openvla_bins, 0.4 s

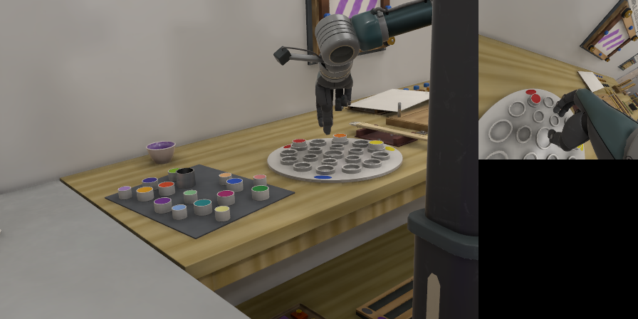R 186 -75 1142, 7 93 37, 9 -38 92, 33, tips 15 23 124, 23 71 125, 6 71 126, -10 40 66, -22 39 59. Base. Camera 372, -7 -95 -31

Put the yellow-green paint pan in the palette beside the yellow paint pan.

51 138 112 124 128 129 88 128 128 128 128 128 128 128 128 128 128 128 128 128 128 128 128 128 128
